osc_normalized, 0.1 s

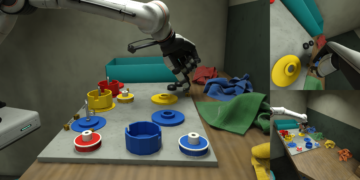R 759 380 866, 42 2 -91, -5 100 0, 6, tips 21 47 177, 22 86 178, 9 62 105, -14 57 94, -30 56 85. Base. Camera 898 -397 1095, -40 87 -30, 92 40 -5

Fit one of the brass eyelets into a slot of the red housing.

[0.003, 0.000, -0.038, 0.000, 0.000, 0.000, 0.92, 0.000, 0.000, 0.000, 0.000, 0.000, 0.000, 0.000, 0.000, 0.000, 0.000, 0.000, 0.000, 0.000, 0.000, 0.000, 0.000, 0.000, 0.000]
